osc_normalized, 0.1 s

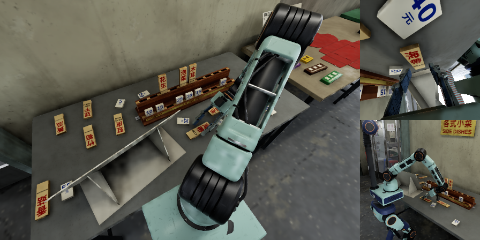R 311 -192 845, -4 76 -65, -100 -5 -1, 59. Base. Camera -15 99 1459, 53 -29 -80, -48 -88 0

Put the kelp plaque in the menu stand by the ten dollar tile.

[0.006, 0.003, -0.022, 0.000, 0.000, 0.006, 0.15, 0.000, 0.000, 0.000]
